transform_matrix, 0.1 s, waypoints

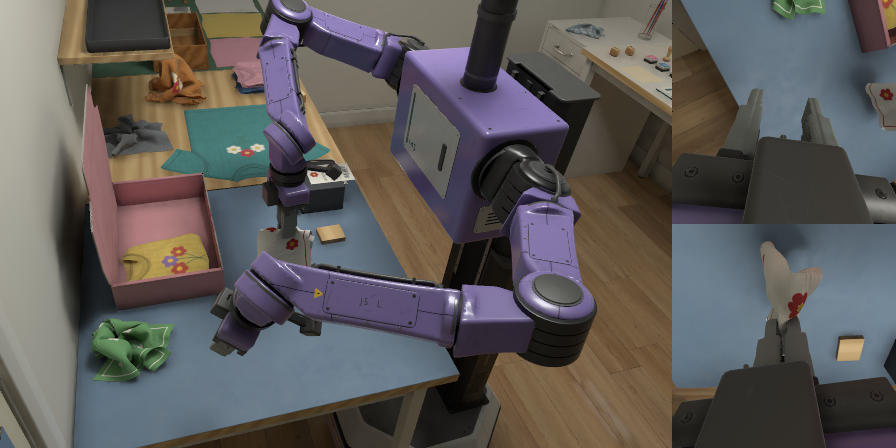R 413 8 163, 1 2 -100, 14 -99 -1, 8. L 572 263 197, 24 -43 -87, -57 -79 23, 40. Base. Camera 632 825 896, -28 -71 -64, -95 31 7
right matrix: 0.991 0.135 0.015 0.413 0.135 -0.991 0.015 0.008 0.017 -0.013 -1.000 0.163; gripper: 0.008
left matrix: 0.782 -0.574 0.242 0.572 -0.446 -0.787 -0.427 0.263 0.435 0.226 -0.871 0.197; gripper: 0.040
base: 0.000 0.000 0.000

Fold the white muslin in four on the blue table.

right matrix: 0.927 0.372 0.047 0.439 0.371 -0.928 0.022 -0.039 0.052 -0.003 -0.999 0.199; gripper: 0.000
left matrix: 0.788 -0.566 0.241 0.571 -0.443 -0.794 -0.417 0.263 0.428 0.222 -0.876 0.197
base: 0.000 0.000 -0.001
